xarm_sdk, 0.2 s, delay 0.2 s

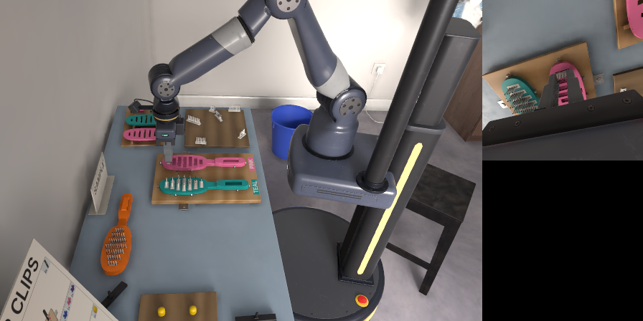R 511 207 46, 0 0 -100, 23 -97 0, 16. Base. Camera 237 1003 717, 7 -77 -63, -99 -15 8
arm.set_servo_cartesian([510.8, 207.2, 46.0, 180.0, 0.2, 13.3])
arm.set_gripper_position(123)
base.move(0.0, 0.0, 0.0)

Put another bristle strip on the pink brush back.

arm.set_servo_cartesian([511.5, 206.9, 41.2, 180.0, 0.1, 13.3])
arm.set_gripper_position(0)
